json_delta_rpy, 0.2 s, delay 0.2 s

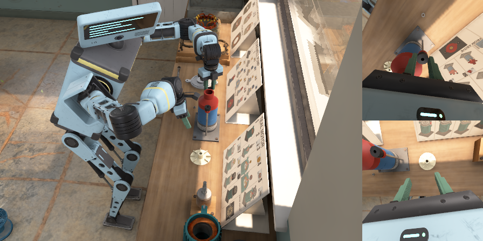R 444 -183 226, 33 8 -94, 18 -98 -2, 60. L 518 85 203, 0 0 -100, 82 57 0, 28. Base. Camera 581 -1389 1360, -10 72 -68, 99 13 0

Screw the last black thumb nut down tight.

{"left": {"rotation": {"roll": 0.0, "pitch": 0.0, "yaw": 24.5}, "grip": 0.39}}
